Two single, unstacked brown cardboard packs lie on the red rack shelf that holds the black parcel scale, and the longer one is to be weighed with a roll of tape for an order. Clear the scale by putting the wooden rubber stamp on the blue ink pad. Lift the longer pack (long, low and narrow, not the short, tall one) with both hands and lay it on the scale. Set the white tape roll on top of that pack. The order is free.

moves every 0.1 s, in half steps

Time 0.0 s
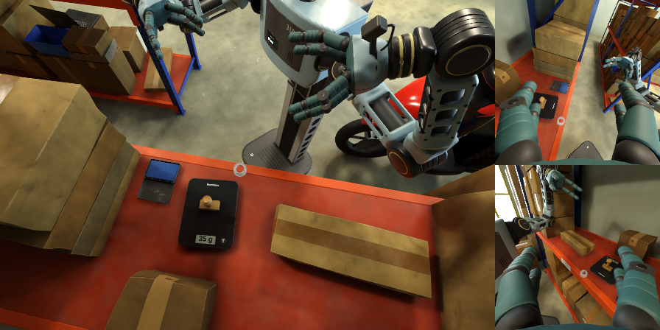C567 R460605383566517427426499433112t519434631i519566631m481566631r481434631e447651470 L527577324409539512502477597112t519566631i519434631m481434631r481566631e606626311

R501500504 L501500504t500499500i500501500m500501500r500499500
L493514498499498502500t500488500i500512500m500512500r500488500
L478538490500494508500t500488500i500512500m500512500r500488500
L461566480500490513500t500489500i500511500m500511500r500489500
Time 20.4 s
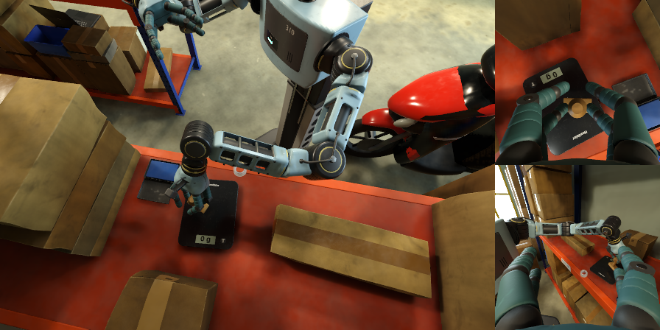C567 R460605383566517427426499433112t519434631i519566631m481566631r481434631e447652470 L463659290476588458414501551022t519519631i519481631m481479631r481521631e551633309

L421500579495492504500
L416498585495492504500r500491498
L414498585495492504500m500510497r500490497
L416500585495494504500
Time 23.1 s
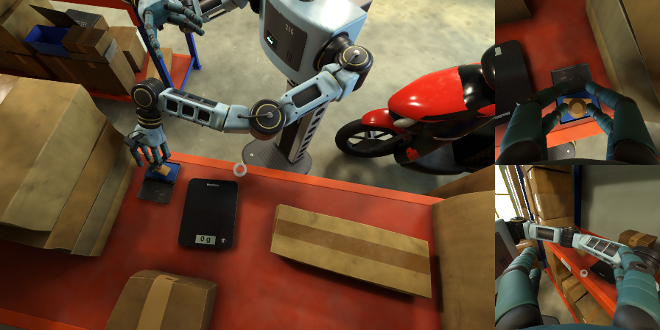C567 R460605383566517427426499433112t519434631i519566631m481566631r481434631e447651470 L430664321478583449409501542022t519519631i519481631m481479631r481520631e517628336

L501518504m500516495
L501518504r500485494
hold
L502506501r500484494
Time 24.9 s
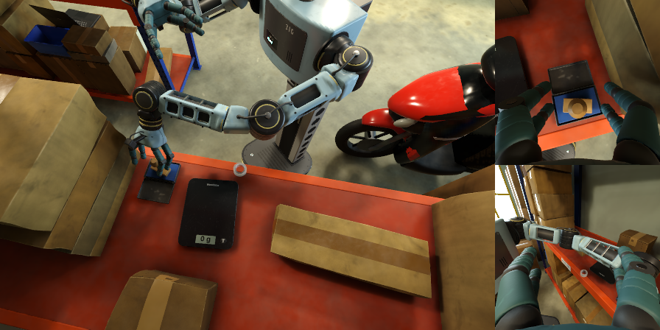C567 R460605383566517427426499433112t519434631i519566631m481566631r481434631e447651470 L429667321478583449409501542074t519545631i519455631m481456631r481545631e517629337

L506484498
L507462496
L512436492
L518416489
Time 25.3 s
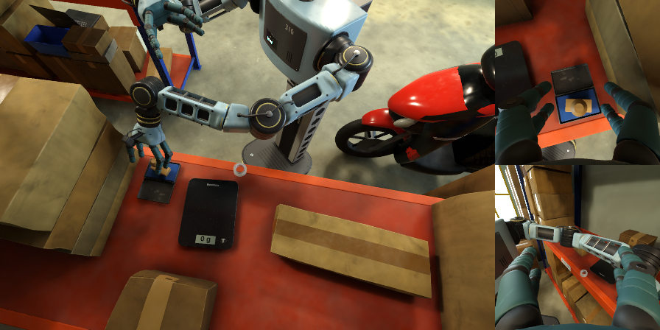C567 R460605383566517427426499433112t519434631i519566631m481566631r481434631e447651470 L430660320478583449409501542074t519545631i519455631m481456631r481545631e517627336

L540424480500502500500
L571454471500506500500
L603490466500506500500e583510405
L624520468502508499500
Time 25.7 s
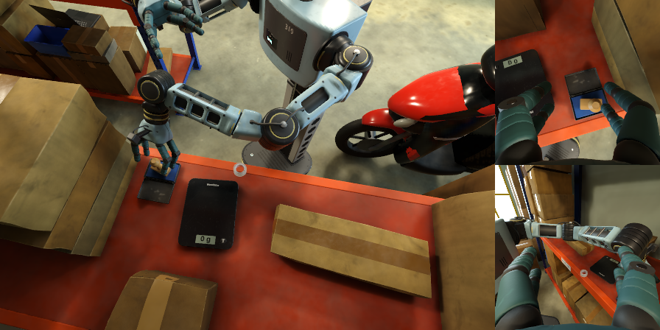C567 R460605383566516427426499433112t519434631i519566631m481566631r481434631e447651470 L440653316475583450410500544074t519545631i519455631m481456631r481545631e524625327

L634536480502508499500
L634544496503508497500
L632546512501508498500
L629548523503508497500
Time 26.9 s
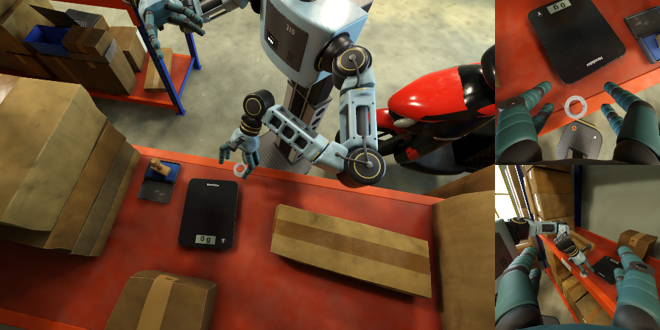C567 R460605383566517427426499433112t519434631i519566631m481566631r481434631e447651470 L496673323470584455417500555074t519545631i519455631m481456631r481545631e575635305

hold
hold
hold
hold
hold
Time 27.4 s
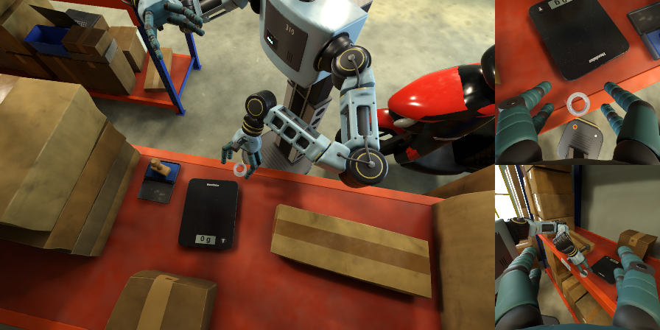C567 R460605383566517427426499433112t519434631i519566631m481566631r481434631e447651470 L497674323470584455417500555074t519545631i519455631m481456631r481545631e577635305

hold
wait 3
L496520501
L493540498
L493554496
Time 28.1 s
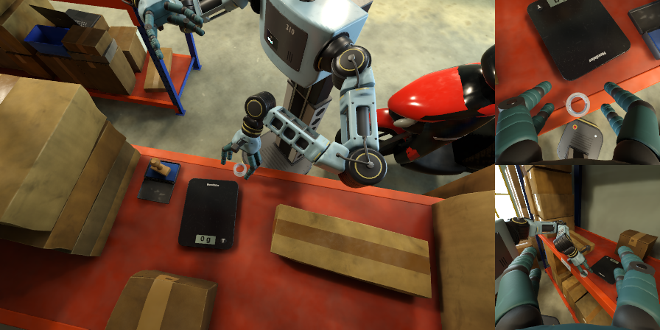C567 R460605383566517427426499433112t519434631i519566631m481566631r481434631e447651470 L496676323470584455417500555074t519545631i519455631m481456631r481545631e576636305

L494552495
L498534499
L500518500
hold
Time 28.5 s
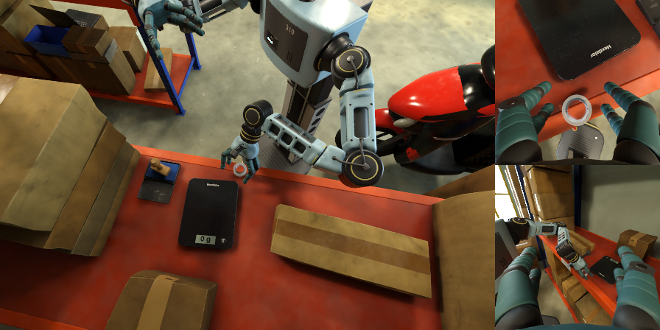C567 R460605383566517427426499433112t519434631i519566631m481566631r481434631e447651470 L496683322470584455417500555074t519545631i519455631m481456631r481545631e576638306

hold
hold
L502500501t500494500i500505500m500506500r500493500
L504502501t500488500i500512500m500512500r500487500
Lt500488500m500512500r500487500
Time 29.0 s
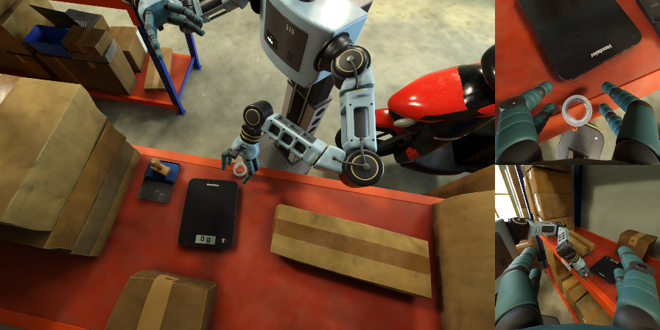C567 R460605383566517427426499433112t519434631i519566631m481566631r481434631e447651470 L496683322470584455417500555064t519540631i519459631m481460631r481540631e577638306

Lt500488500i500512500m500512500r500488500
Lt500498500i500503500m500503500r500497500
Lt500492499i500513498m500513498r500487498
Lt500486496i500523493m500525493r500475493
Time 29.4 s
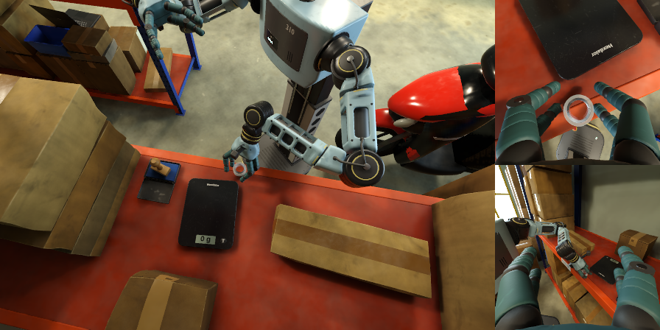C567 R460605383566517427426499433112t519434631i519566631m481566631r481434631e447651470 L496684322470584455417500555044t519530631i519470631m481468631r481531631e577638306

Lt500480493i500531488m500533488r500467488
Lt500486495i500523491
Lt500509504i500486505m500504501r500497501
L502494501
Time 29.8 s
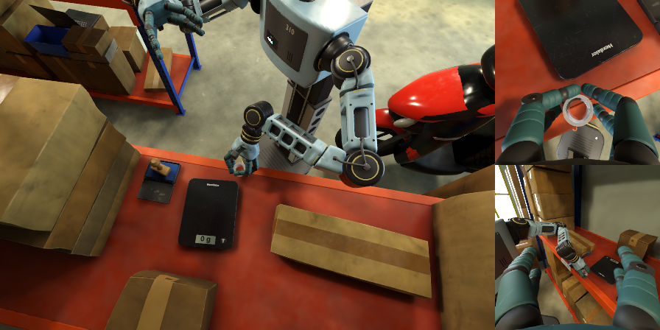C567 R460605383566517427426499433112t519434631i519566631m481566631r481434631e447651470 L496684322470584455417500555005t519515627i519494624m481470631r481530631e577638306

L507474496t500512504m500505500r500496500
L515446487m500507500r500494500
L524412476m500508499r500493499
L534388467m500509499r500492499
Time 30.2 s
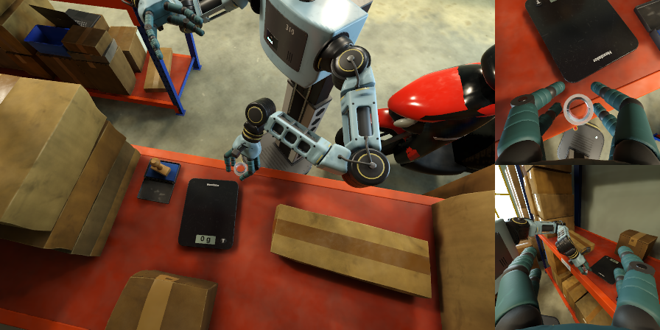C567 R460605383566517427426499433112t519434631i519566631m481566631r481434631e447651470 L497677320470584455417500555036t519526631i519474631m481469632r481531632e579635305

L549386453500508500500m500510498r500491498
L563400438500520500500m500510498r500490498
L579432421499532498500m500511498r500489498
L591462411499542498500r500489498
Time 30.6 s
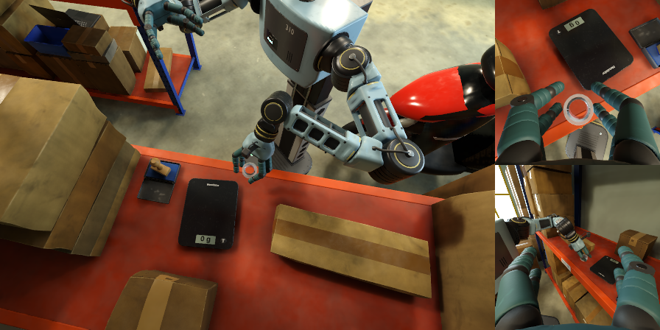C567 R460605383566517427426499433112t519434631i519566631m481566631r481434631e447651470 L506661311467585458422500562037t519527631i519474631m481470632r481531632e596625307

L597484405498546501500m500512497r500488498
L597494403498548501500m500513497r500487498e647434599
L596496401499550502500r500487497e616450598
L594496402499550502500m500514497r500486497
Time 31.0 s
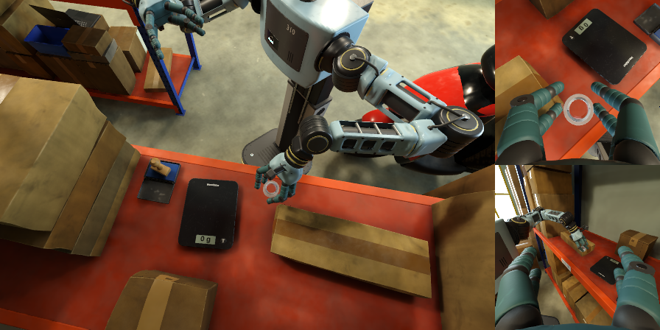C567 R460605383566517427426499433112t519434631i519566631m481566631r481434631e447651470 L521659296457585469441500581037t519527631i519474631m481470632r481531632e621614322

L594496402499550502500m500514496r500485497
L596498401498550501500m500515496r500484497
L596500401498550499500m500516496r500484496
L593502404498550499500m500516496r500483496
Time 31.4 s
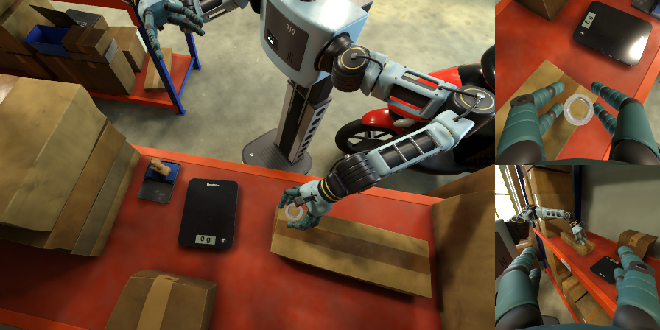C567 R460605383566517427426499433112t519434631i519566631m481566631r481434631e447651470 L536659280449584482466499594037t519527631i519474631m481470631r481530632e629611331

L582510416498544501500m500517496r500482496
L566520435498536501500
L543528461498524501500m500518495r500481495
L522530483
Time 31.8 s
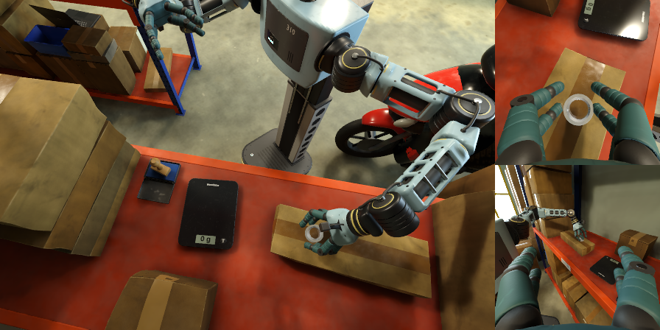C567 R460605382566517427426499433112t519434631i519566631m481566631r481434631e447651470 L548662267446584493487500599037t519527631i519474631m481470631r481530632e628613329

L507522496m500519495r500480495
Lm500520495r500479495
Lr500479494
Lm500521494r500478494
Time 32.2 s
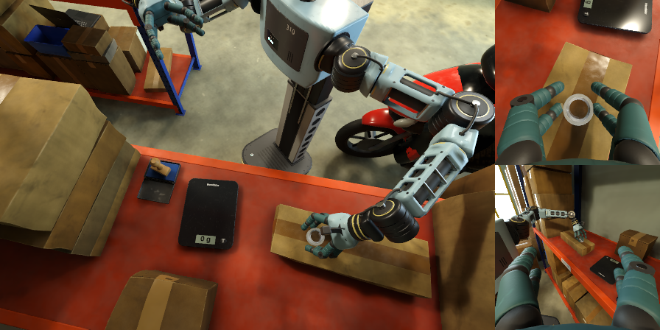C567 R460605383566517427426499433112t519434631i519566631m481566631r481434631e447651470 L549665267446584494489500599037t519527631i519474631m481470631r481530632e628614329

hold
Lm500522494r500477493
hold
L499498504m500523493r500476493
Lm500524493e499508498
Lr500475493
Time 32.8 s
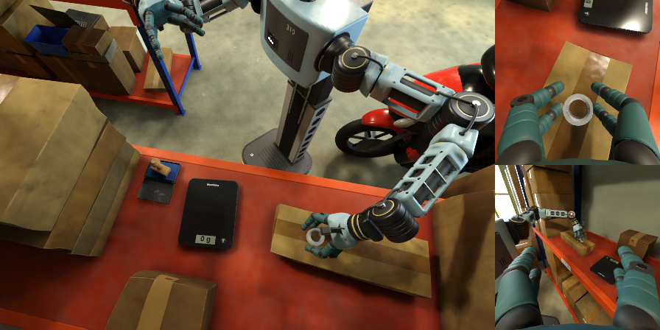C567 R460605383566517427426499433112t519434631i519566631m481566631r481434631e447651470 L549665267446584494489500599037t519527631i519474631m481470631r481529631e628614329

L499498504m500525493
L499498504r500475492
Lm500526492r500474492
hold
Lm500527492r500473492
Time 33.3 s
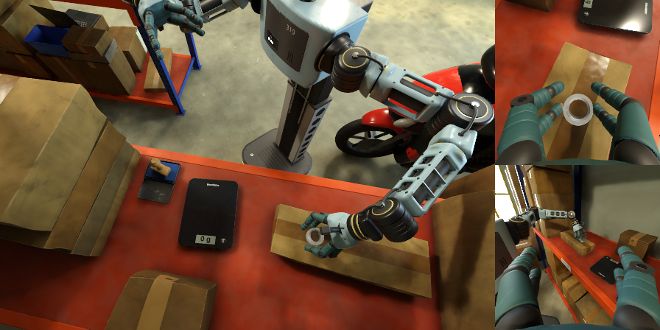C567 R460605383566517427426499433112t519434631i519566631m481566631r481434631e447651470 L549665267446584494489500599037t519527631i519474631m481470631r481529631e628615329

Lt500513500i500487500m500514496r500485496
L501496504t500525500i500475500m500501500r500499500
L503482503t500534500i500465500m500484504r500517504
L506462505t500525500i500470500m500475504r500526504
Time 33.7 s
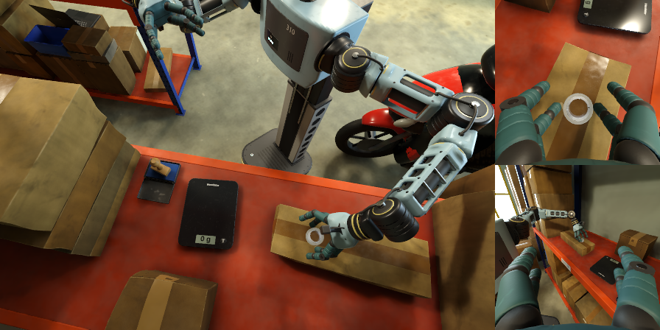C567 R460605383566517427426499433112t519434631i519566631m481566631r481434631e447651470 L549664267446584494489500599093t519556632i519447633m481462634r481537634e628614329

L517448501499504496500t500516499i500481499m500471501r500530501
L537448498500514492500m500477497r500523497
L554464493500524487500m500486496r500513496
L568490489500534485500r500507497
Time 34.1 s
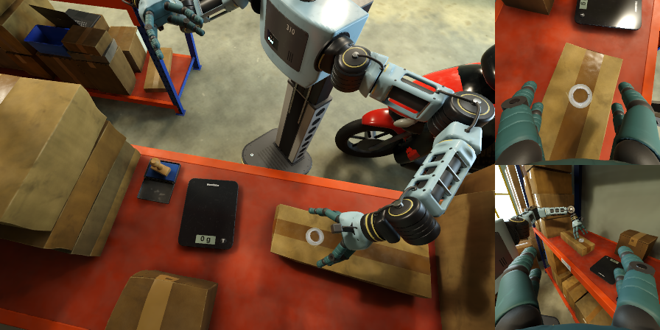C567 R460605383566517427426499433112t519434631i519566631m481566631r481434631e447651470 L555657266450586498497501600112t519566631i519434631m481436633r481564633e628614329

L571510486499538484500m500497498
L573522485499540482500
L566522485499536482500
L555520490499530484500
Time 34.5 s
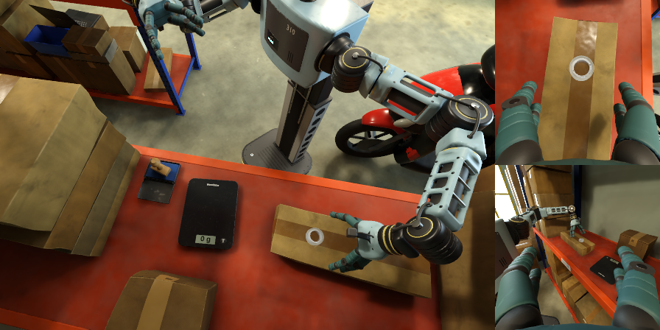C567 R460605383566517427426499433112t519434631i519566631m481566631r481434631e447651470 L566660263458591507518501598112t519566631i519434631m481434631r481566632e626614327

L540512495499520488500
L521506500500512494500
hold
L502500501
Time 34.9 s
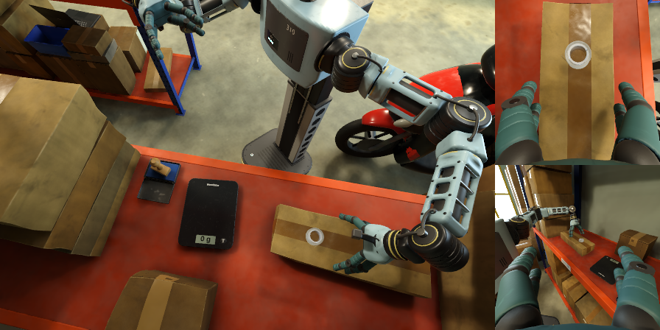C567 R460605383566517427426499433112t519434631i519566631m481566631r481434631e447651470 L570661263462592510525500597112t519566631i519434631m481434631r481566632e625614326

hold
hold
L501498504
Lt500505498i500495498m500495498r500505498
Lt500514493i500486493m500485493r500515493
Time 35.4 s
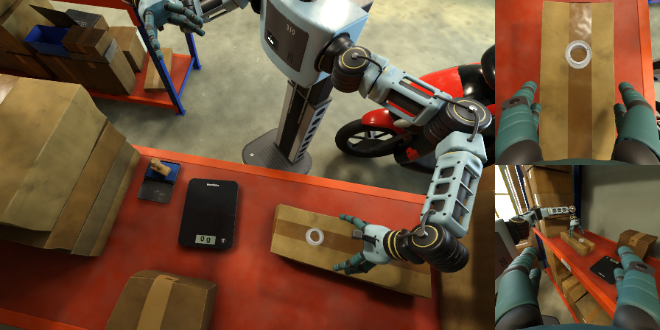C567 R460605383566517427426499433112t519434631i519566631m481566631r481434631e447651470 L570661262462592510525499597112t519567631i519433631m481434631r481567631e625614326

Lt500523486i500477486m500477486r500523486
Lt500522485i500477484m500477484r500523484
Lt500515488i500484487m500484487r500516487
hold
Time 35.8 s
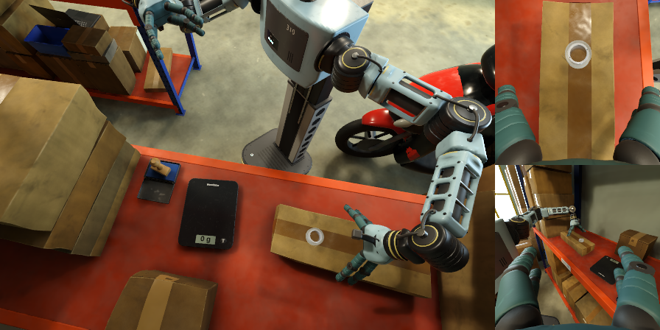C567 R460605383566517427426499433112t519434631i519566631m481566631r481434631e447651470 L570661262462592510525499597112t519592615i519409616m481410616r481591617e625614326

Li500496496
hold
L501502504
L501526502
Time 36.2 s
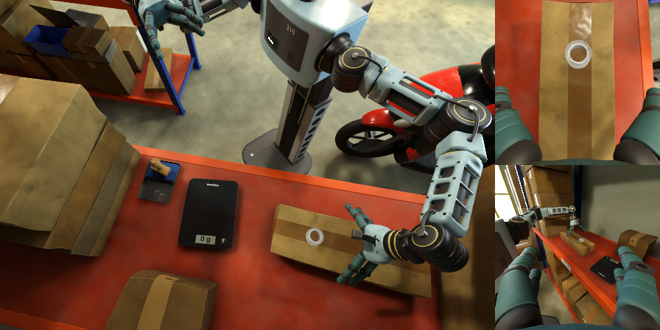C567 R460605383566517427426499433112t519434631i519566631m481566631r481434631e447651470 L570662263462592510525499597112t519594613i519406613m481409616r481594613e625614326

L501550502498500501500
L501566502
L502564501
L503550503
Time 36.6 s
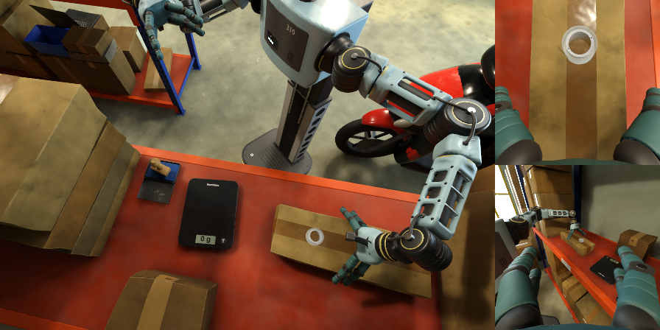C567 R460605383566517427426499433112t519434631i519566631m481566631r481434631e447651470 L570672262462592510525500597112t519594613i519406613m481409616r481594613e625615326

L501536504
hold
Lm500496497
hold
